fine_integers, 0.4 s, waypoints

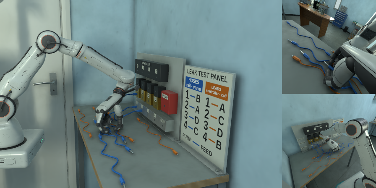R 547 -6 2, 11 -22 -97, -88 -48 1, 11, tips 24 43 155, 25 89 156, 9 62 106, -14 57 94, -30 56 84. Base. Camera 545 -1131 436, 12 97 -21, 99 -12 2
54724,-646,185,25795,-15217,3094,1094,2404,4283,15466,2490,8856,15558,918,6158,10581,-1377,5693,9372,-3027,5558,8442,0,0,0

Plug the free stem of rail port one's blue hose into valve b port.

55192,-87,5,26151,-14707,3165,325,2473,4874,15344,2551,8378,15537,920,6155,10219,-1377,5743,9122,-3027,5558,8192,7,3,1
